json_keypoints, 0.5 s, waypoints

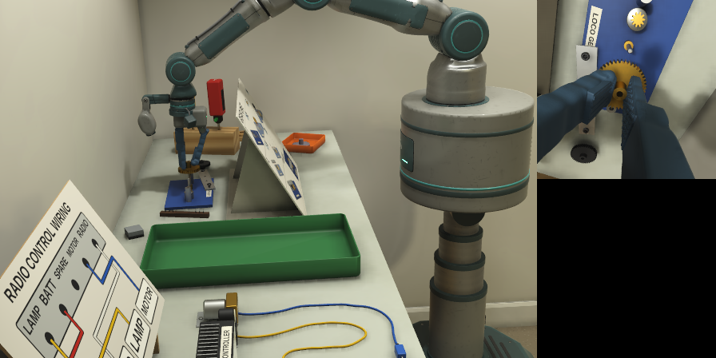R 754 76 83, 3 0 -100, 100 4 3, 13. Base. Camera 548 1839 657, 0 -94 -34, -100 2 -5
{"arm": {"points": [749.9, 76.0, 202.5, 737.2, 74.8, 82.1, 769.9, 76.2, 83.1]}, "base": [0.0, 0.0, 0.000]}

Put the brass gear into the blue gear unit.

{"arm": {"points": [751.4, 74.7, 192.9, 744.1, 75.2, 72.7, 764.1, 76.0, 73.2]}, "base": [0.0, -0.1, 0.000]}
